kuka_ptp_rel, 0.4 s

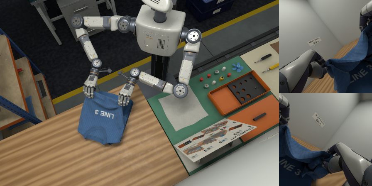R joints 36 84 -64 125 -34 -38 111, 544 -327 966, 70 8 -71, 70 9 70, 3, tips 15 40 123, 21 59 125, 5 58 125, -13 55 123, -27 55 109. L joints 63 5 -93 105 -19 -94 88, 541 -124 966, 70 -8 -71, -70 9 -71, 0, tips 16 -45 122, 16 -60 126, 4 -52 124, -12 -49 122, -28 -51 110. Torso joints 684. Base. Camera 967 191 2201, -39 -16 -91, -29 95 -4

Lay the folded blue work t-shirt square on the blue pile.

R: PTP_REL {A1 -3.32, A2 0.41, A3 -1.35, A4 -1.22, A5 -9.07, A6 0.09, A7 7.26}
R: GRIP(0.0)
L: PTP_REL {A1 -1.52, A2 0.40, A3 -3.07, A4 0.33, A5 -2.14, A6 0.33, A7 2.46}
